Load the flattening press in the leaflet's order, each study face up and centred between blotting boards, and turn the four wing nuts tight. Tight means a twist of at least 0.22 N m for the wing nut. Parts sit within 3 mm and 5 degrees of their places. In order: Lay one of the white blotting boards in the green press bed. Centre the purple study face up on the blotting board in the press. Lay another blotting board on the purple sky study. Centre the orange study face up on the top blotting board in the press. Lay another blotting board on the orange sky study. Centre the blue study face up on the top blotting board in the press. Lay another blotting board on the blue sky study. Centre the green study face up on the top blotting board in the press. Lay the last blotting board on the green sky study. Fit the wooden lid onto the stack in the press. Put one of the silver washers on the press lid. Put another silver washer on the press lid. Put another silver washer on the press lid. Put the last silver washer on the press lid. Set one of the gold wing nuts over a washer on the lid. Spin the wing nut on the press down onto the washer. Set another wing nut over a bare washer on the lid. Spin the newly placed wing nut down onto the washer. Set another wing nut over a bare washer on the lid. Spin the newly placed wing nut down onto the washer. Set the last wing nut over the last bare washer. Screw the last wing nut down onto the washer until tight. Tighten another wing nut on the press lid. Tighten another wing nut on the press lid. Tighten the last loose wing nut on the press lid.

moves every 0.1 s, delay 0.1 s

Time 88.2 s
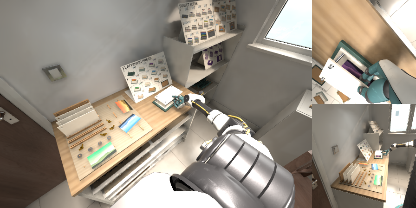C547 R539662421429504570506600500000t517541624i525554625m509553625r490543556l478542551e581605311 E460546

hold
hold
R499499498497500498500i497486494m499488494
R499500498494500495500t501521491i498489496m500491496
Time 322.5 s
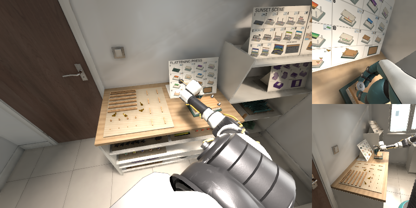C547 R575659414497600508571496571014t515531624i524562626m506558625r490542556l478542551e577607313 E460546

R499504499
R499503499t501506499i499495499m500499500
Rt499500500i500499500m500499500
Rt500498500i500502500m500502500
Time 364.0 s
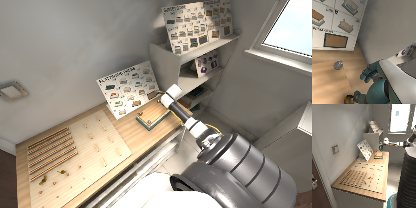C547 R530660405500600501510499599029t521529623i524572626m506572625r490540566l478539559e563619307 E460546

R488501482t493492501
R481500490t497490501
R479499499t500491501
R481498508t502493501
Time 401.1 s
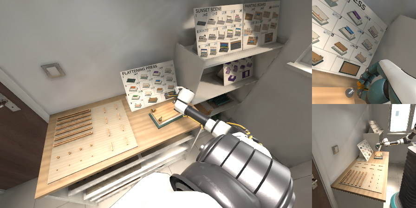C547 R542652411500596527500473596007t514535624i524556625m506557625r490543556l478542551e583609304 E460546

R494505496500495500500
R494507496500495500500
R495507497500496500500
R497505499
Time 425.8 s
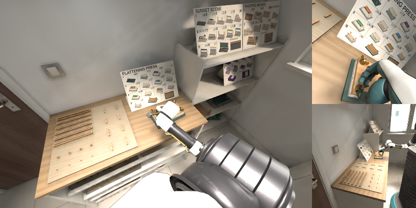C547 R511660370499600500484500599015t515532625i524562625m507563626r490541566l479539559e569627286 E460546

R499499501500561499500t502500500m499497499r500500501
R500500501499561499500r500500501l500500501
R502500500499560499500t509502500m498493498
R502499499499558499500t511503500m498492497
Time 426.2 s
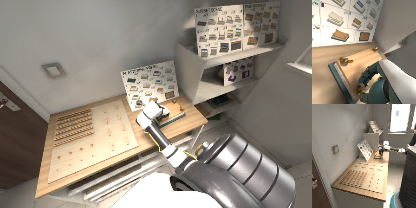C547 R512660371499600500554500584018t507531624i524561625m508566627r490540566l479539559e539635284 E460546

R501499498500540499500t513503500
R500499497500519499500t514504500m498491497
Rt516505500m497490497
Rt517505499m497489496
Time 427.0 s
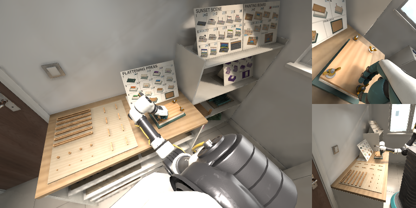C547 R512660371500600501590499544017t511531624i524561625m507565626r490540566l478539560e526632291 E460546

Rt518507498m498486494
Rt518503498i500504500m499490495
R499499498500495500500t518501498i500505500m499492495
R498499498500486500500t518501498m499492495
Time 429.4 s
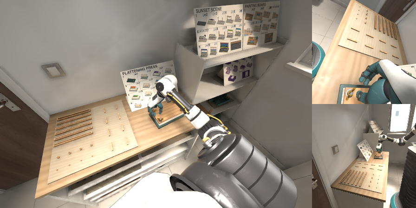C547 R507648371521598495403521492019t515530625i523564625m507564625r490540566l478539560e564613315 E460546

R505505498497455511500
R507507498498457512500
R507507498499466510500
R506506497499476508500
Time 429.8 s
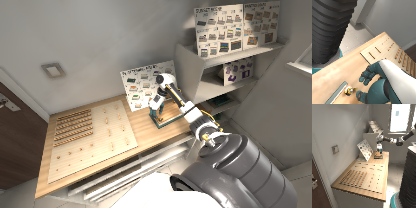C547 R509650370508600500426506433019t515530625i523564625m507564625r490540566l478539560e556612320 E460546

R503503497500488505500
R501500497
hold
R500499498500500500500
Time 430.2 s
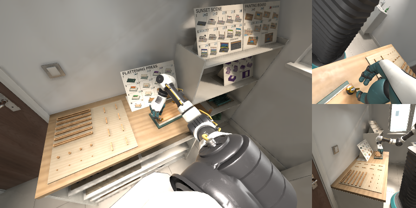C547 R510652370499600500442500419019t515530625i523564625m507564625r490540566l478539560e554612321 E460546

R500499499
hold
hold
hold
R503501498500500499500
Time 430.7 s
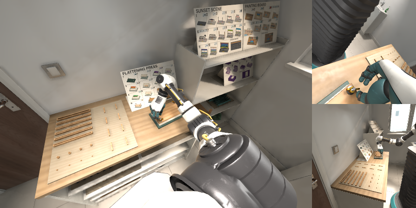C547 R510653370499600500442500418019t515530625i523564625m507564625r490540566l478539560e554612321 E460546

R506505498500499499500
R507510498500499499500
R506512498500499499500
R503512498
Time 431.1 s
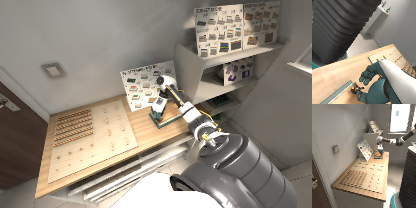C547 R512656370500600500443500418019t515530625i523564625m507564625r490540566l478539560e554612320 E460546

R501508498500503499500t500503500i500497500m500497500
R500504499500521499500t501507498m500497499l501500499
R500500499500540500500t500502500m500498500l501500500
R500498498500551500500t500508498i500497499m500496499r500500499l500500499
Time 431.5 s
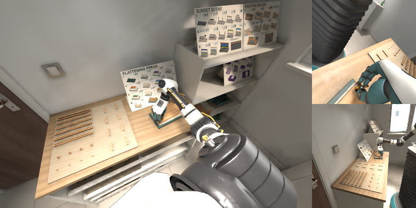C547 R513660369502600499429501430013t515534624i523562625m507563625r490540566l479539559e557613318 E460546

R500498498500553501500t501512497i499495498m499492497r500500497l500500497
R499498500501551501500t504513496
R498499501501549500500t506512497r500500497l501501497
R497498502501536501500t509509498i500500501r500500497l501501498
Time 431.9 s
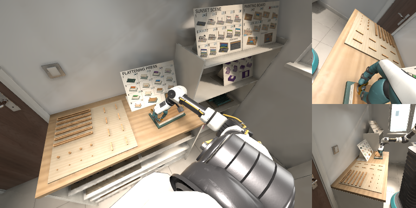C547 R513659369501600498400501493013t506535623i523557623m509568627r490540563l479539557e580606311 E460546

R497498503501518501500t510508499i500501501m497489497l501501498
Rt511507499r500500497l500500498
Rt511506499i501501500m497490497l500500498
Rt511504500i501502501m497492498r499501498l500501498
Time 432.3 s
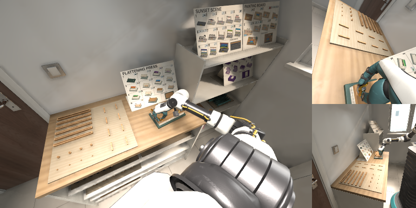C547 R512659369500600498401500515014t504533623i523558624m509567627r491540560l479540554e587603308 E460546

R499499504501506499500t511504500m497493498r499502500l500501500
R500499504501514499500t511503500i500502500r500501502l500500502
R500499504501515500500t511503501i500501500r500500503l500499503
Rt511503501m497494498r500499503
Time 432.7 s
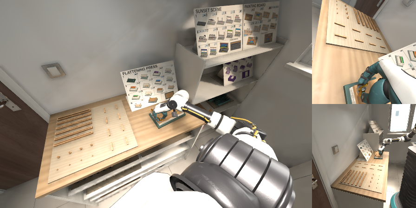C547 R512659369500600498402500522016t504532623i523560625m509566627r490542559l479541554e588603307 E460546

Rt511504500m497493498l501499502
hold
Rt511503500m497494498
R500498504501507499500
R500498504501513499500t511505501i500499500m497493498
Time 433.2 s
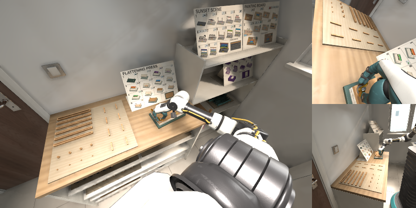C547 R512659369499600498404500528017t504531623i524560625m509566627r490540563l479539557e589603306 E460546

R500498504501513499500t511507500m497492498r500501499l500501499
R500498504501509500500m497492497r500501498l500501498
Rt512505500
Rt512504500m497493498
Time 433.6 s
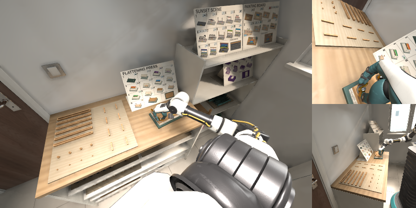C547 R512659369499600498408500539016t504532623i524560625m509567627r490541562l479540556e590604304 E460546

Rt512503500i500501500r500500501l500499501
R501499504500506499500m497494498
R501499504500513499500r500499502l500499502
R501499504501514499500t511503501
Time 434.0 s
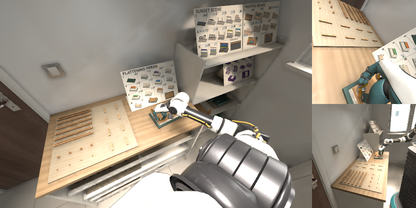C547 R512659369499600498410500543017t504531623i524560625m509566627r490541562l478539556e590604304 E460546

Rr500500502
Rt512504501r500500501
hold
Rt512503500
R501499503501506499500l501500501
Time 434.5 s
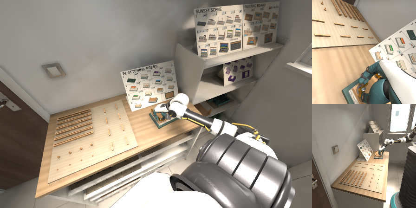C547 R512659369498600498414499551017t503531624i524560625m509566627r490540564l478539557e590606302 E460546

R501499503501513499500
R501499503500514499500r500500501
Rt512505501i500499500m497493498
Rt512506500r500500499l500501499
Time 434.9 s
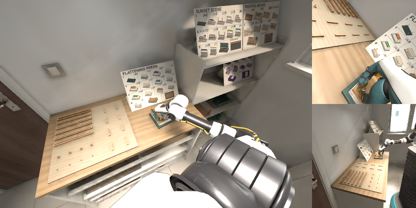C547 R511659369498600498420500560017t503531623i524560625m509566627r490540564l479539558e589608300 E460546

R502498503m497492497r500500497l500501498
Rt512505500m497493497
Rt512503501
R501499503501507499500i500501500m497494498r500500501
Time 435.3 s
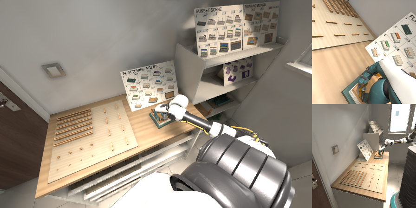C547 R512659369498600498420500560016t503532623i523560625m509567627r490540562l479540556e589608299 E460546

R501499503501513498500l500499501
R502499503501514498500t512503501
R502499503501509499500r500500501l500500502
Rt512502501r500500501
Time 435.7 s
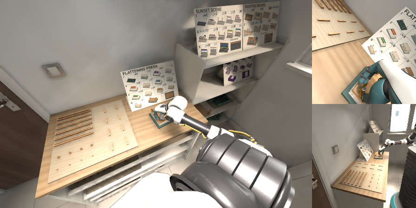C547 R511659369499600499427500569017t503531624i524560625m510567627r490540563l479539557e587611297 E460546

Rr500500501
hold
R502499503500507499500r500500501
R502499503500513499500
R502499503500514498500
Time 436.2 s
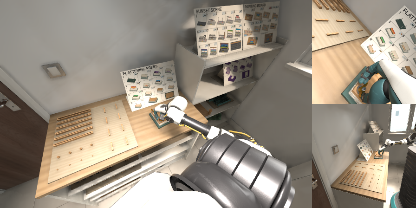C547 R511659369498600498430500571017t503531624i524560625m510567627r490540564l478540558e587612296 E460546

R502499503501509498500
hold
hold
R503499503500510499500
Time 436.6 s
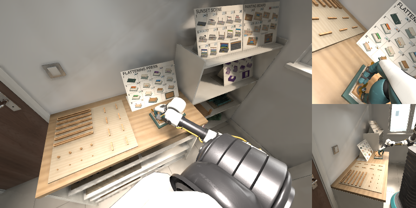C547 R511659369498600499437500578017t504531624i524560625m510566627r490540565l478540558e584615294 E460546

R503499503500516499500
R503499502501514499500
hold
hold
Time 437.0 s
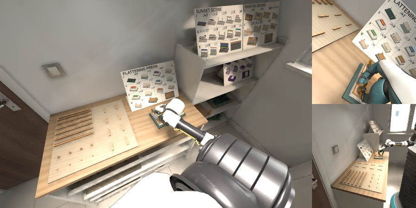C547 R511659369498600499448500585017t503531624i524560625m510567627r490540565l478540558e581619292 E460546

hold
R504499502500494498500t510502501i500501500m498494498l500499501
R504499502501484498500t510500501i500503500m497497498r500500501
R504500502501472498500t509497500i500505500m497499498
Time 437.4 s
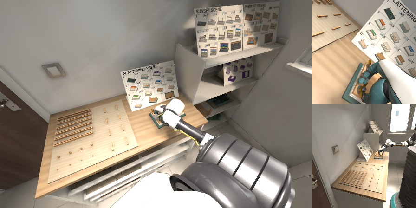C547 R511659369498600499448500585017t502531623i524561625m510567627r490540565l478540558e582618292 E460546

R503499501500463499500t509496500i500505500m497500498
R502497501500458500500t508496500m497499498
R501494501501459500500t506497501
R497487504503466500500m498498499
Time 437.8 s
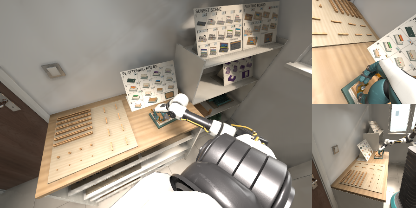C547 R512660369500600498412501548024t514528624i524566625m507568626r490540566l478539559e589605302 E460546

R493479507504475500500t500498500i500502500m499501499
R486475516510476498500m500502500
R479475525516473495500t498499500
R473482532516468493500m501501501
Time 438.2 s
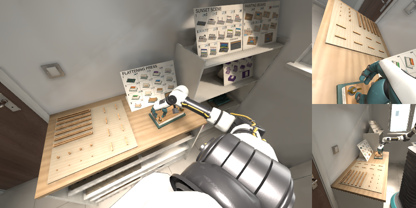C547 R510653373501600506400500509027t516525624i524568625m506568624r490540566l478539559e585602310 E460546

R473491533511466492500
R475496529504467493500
R483498522497471495500
R490498517492474496500
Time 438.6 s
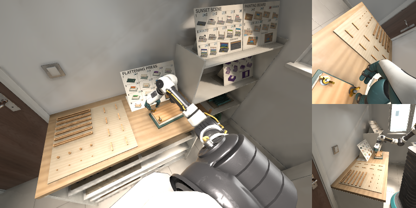C547 R500649386503597523407511465029t515525625i524568625m506569625r490540566l478539559e557613318 E460546

R495500510490478498500
R499501504489481499500
R502503500489483499500
R503504498491486499500
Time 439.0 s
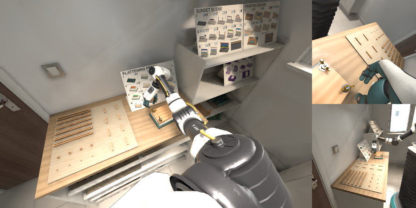C547 R498649391500600510424506435029t515525625i524568625m507569625r490540566l478539559e535605329 E460546

R503505496494488498500
R503504496497493498500
hold
R501498497
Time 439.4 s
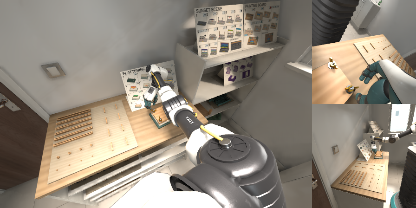C547 R499652390500600499436500423029t515525625i524568625m507569625r490540566l478539559e525595335 E460546

hold
hold
hold
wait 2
R501497496
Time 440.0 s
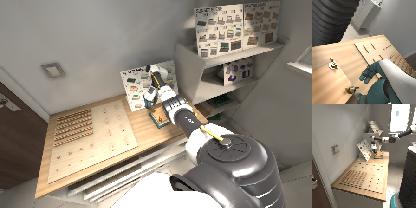C547 R499652390501600499436500423029t515525625i524568625m507569625r490540566l478539559e525596335 E460546

hold
hold
hold
R503502497500497500500t500505500i500496500m500495500
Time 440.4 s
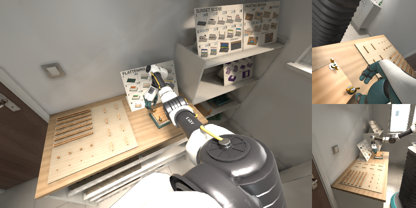C547 R499652390501600499436500423029t515525625i524568625m507569625r490540566l478539559e526597334 E460546

R506507495500494500500
R507512494501494501500t500502500i501500500m500499500
R506514495501495501500t501508498i500497499m500497499r500500499
R505513496t500501500i500501500m500499500r500500501
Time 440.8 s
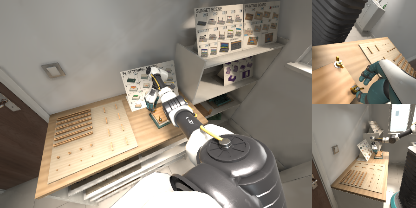C547 R501656389500600500441500419021t515529625i524566625m507565625r490540566l478539559e525597334 E460546

R501508497500501500500t500505499i499497500m500496499r499500500
R500504498500512500500t500500501i500497501m500498501r500500501
R500500498500524500500m500498500
R501498497500530500500t500505498i500499499m500498499r500500499
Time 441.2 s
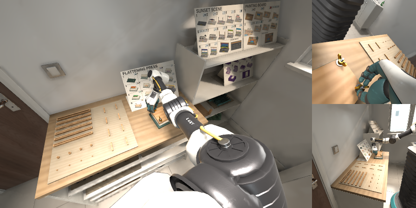C547 R502660389500600500434500425015t515533624i524563626m507562625r490540566l478539559e526598333 E460546

R501498497501537500500t501507497r500500497l501501498
R500498498501545500500t501510498i499497499m499494498
R498498497500550501500t501509498i499496499m499492497r500500497l501501497
R497497497500551501500t501509498i500496499m499491497r500500497
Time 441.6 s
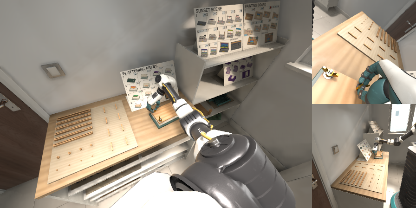C547 R502660388501600500404501471010t515536624i523560624m506562625r490540563l479540557e545610324 E460546

R497497498500550501500t501509497i500497499r500500497l500500498
R497498499500549501500m500494498r500500497l500500498
R497498499501549501500t501505499i500501501m500496499r500500497l500500498
R497498499501549501500t500502499i500503501m500497499l500501498
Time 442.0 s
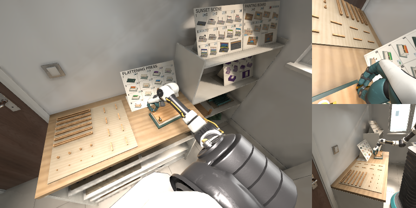C547 R501660388501600499408501540007t515537623i523557623m506561625r490540560l479540554e560617312 E460546

R498498500501550500500t500501500i500504501r499501499
R498498501500552500500t501500500m500498499r499502500
R499499501500554499500t501500500i501502501r500501502l500500502
R499499501501556499500t501500500r500500503l500499503
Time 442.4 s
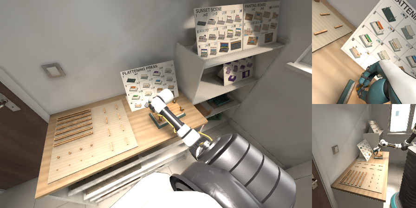C547 R501660389499600499457501590012t514535624i523561625m506562626r490541558l478541553e555626301 E460546

R500498500501556499500r500499503
R500498500500557499500t502500500i500501500r500499503l501499502
R501499500499556498500l501499502
R500498500500541498500m499497499r500500502
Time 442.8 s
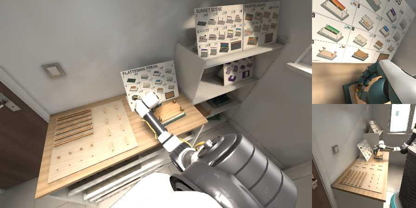C547 R501660389498600500534501594014t513533624i524562625m507563626r490540562l479540556e534631297 E460546

R500498498500518498500l500500501
R501498498500505499500t504504500i500499500m499496499
Rt505505499m499495498r500500499l500500499
hold
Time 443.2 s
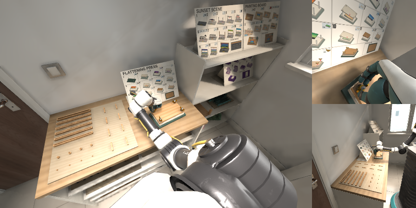C547 R501660390499600500557500582015t512533625i524562625m507563626r490540564l479539558e524629299 E460546

Rt504503499r500500498l500501499
R501499498500517500500t503502500m499496499r500500499
R502499499500540500500
R501498498499539499500r500500501l501500501
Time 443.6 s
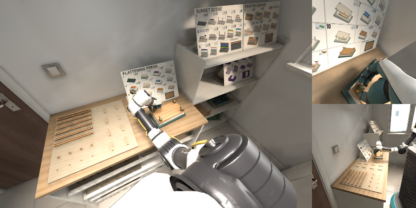C547 R501660390499600500570500572015t513532624i524562625m507563626r490540562l478540556e522628300 E460546

R501499497499521499500i500501500
Rt507503500i499500500m499496498r500500501
Rr500500501
Rt508502500i500499500
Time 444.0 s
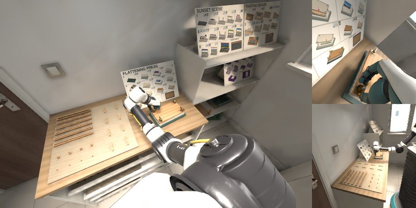C547 R501659390499600501586500551017t507531624i523562625m508565627r490540563l479540557e516623305 E460546

R502499496499512500500i501500500r500500501l500499501
R502499496499526500500
R502499496499526499500r500500501
hold
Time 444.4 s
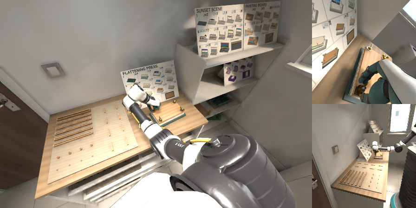C547 R501659390499600501593501537018t505531624i524562625m510566627r490540564l479539558e513621307 E460546

hold
hold
R502499493498496500500t511503501
R501499493498487500500t510501501i500502500m497497498r500500501l500500501
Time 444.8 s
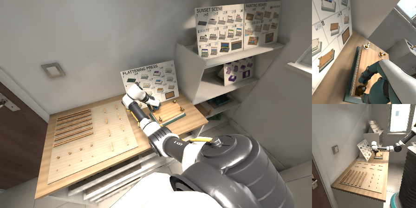C547 R501659390500600501596500528018t502531623i524562625m510566627r490540565l479539558e511619309 E460546

R501499493499474500500t510498500i500503500m497499498
R501499494499464499500t509497500i500504500m497500498r500500501
R501498495499457499500t510496501m498500499
R501497496500456499500t508497501m498500499
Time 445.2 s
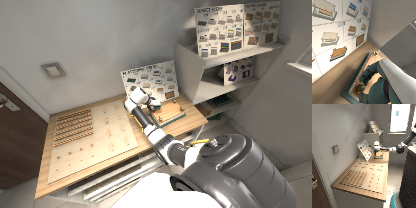C547 R501659389500600500577500564022t511529624i524565625m508567626r490540566l479539559e517625303 E460546

R500492498500464500500t503499500m498499499
R499486499500474500500t500498500i500503500m498502499
R498477500500486500500m499502500
R498473499t499498500
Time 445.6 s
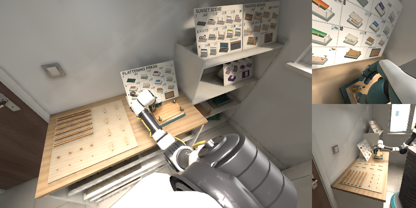C547 R501656389500600500541500591026t516526624i524568625m506568624r490540566l479539559e527629299 E460546

R499473500
R500479499
R500487499
hold
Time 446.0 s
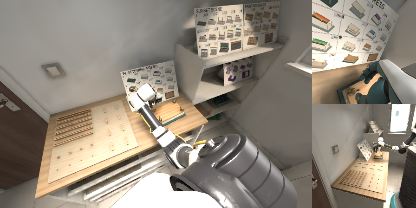C547 R501647389500600500539500592029t515525624i524569625m506569625r490540566l479539559e528628301 E460546

Rm501500500
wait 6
B502501495
B507505482
R499499500 B514511464
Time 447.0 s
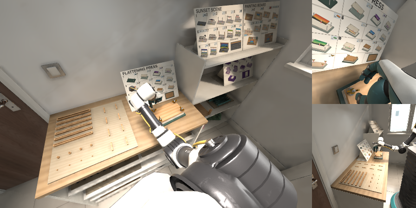C547 R501647389500600500539500592029t515525624i524569625m507569625r490540566l479539559e527628301 E460546

B521515449
B525517439
B526518437
B523517443
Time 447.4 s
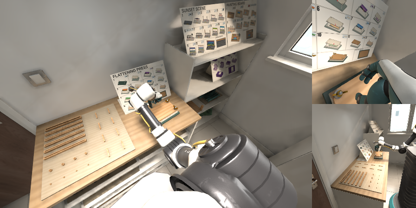C547 R500647390500600500539500592029t515525624i524569625m507569625r490540566l479539559e526628302 E460546

B517512457
B510507474
hold
hold
